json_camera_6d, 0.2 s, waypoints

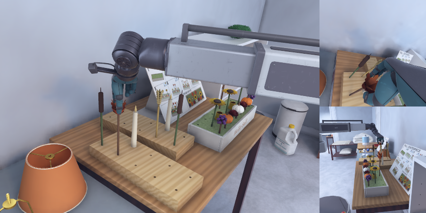R -127 -4 817, -9 90 43, -19 -44 88, 39, tips 15 16 122, 23 70 123, 6 70 123, -9 30 74, -18 32 66. Base. Camera 579, 9 -90 -42
{"arm": {"position": [-0.127, -0.004, 0.817], "rotation": [-0.977, 0.005, -0.213, -0.193, -0.437, 0.879], "gripper": 0.039, "thumb": [0.015, 0.016, 0.122], "index": [0.023, 0.070, 0.123], "middle": [0.006, 0.070, 0.123], "ring": [-0.009, 0.030, 0.074], "little": [-0.018, 0.032, 0.066]}, "base": [0.000, 0.000, 0.000]}

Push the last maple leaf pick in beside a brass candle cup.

{"arm": {"position": [-0.124, -0.029, 0.810], "rotation": [-0.977, 0.004, -0.213, -0.193, -0.437, 0.879], "gripper": 0.024, "thumb": [0.016, 0.020, 0.121], "index": [0.023, 0.068, 0.123], "middle": [0.006, 0.070, 0.122], "ring": [-0.009, 0.030, 0.073], "little": [-0.017, 0.032, 0.067]}, "base": [0.000, 0.000, 0.000]}
